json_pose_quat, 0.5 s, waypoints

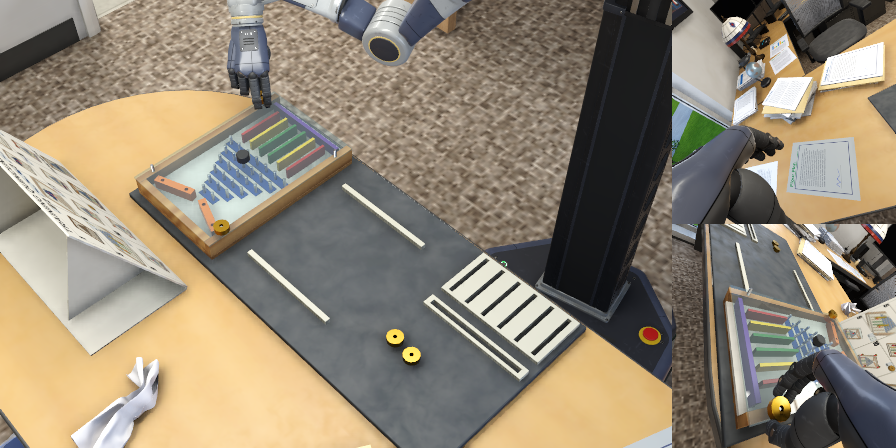R 227 -603 70, 0 0 -100, 79 62 0, 25, tips 15 26 124, 24 66 126, 7 66 126, -10 40 66, -21 39 60. L 371 333 414, 0 0 -100, -100 0 0, 96, tips 15 12 123, 21 -106 124, 4 -106 125, -13 -107 122, -28 -104 102. Base. Camera 1179 297 1189, -52 -40 -76, -58 82 -4
{"right": {"position": [0.227, -0.603, 0.070], "rotation": [0.000, 0.437, 0.899, -0.001], "gripper": 0.025, "thumb": [0.015, 0.026, 0.124], "index": [0.024, 0.066, 0.126], "middle": [0.007, 0.066, 0.126], "ring": [-0.010, 0.040, 0.066], "little": [-0.021, 0.039, 0.060]}, "left": {"position": [0.371, 0.333, 0.414], "rotation": [0.002, 0.707, -0.707, 0.000], "gripper": 0.096, "thumb": [0.015, 0.012, 0.123], "index": [0.021, -0.106, 0.124], "middle": [0.004, -0.106, 0.125], "ring": [-0.013, -0.107, 0.122], "little": [-0.028, -0.104, 0.102]}, "base": [0.000, 0.000, 0.000]}

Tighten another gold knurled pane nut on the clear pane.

{"right": {"position": [0.227, -0.604, 0.071], "rotation": [-0.002, 0.251, 0.968, -0.001], "gripper": 0.006, "thumb": [0.016, 0.038, 0.122], "index": [0.023, 0.058, 0.124], "middle": [0.006, 0.058, 0.123], "ring": [-0.010, 0.040, 0.064], "little": [-0.021, 0.039, 0.058]}, "left": {"rotation": [0.003, 0.707, -0.707, 0.000]}}
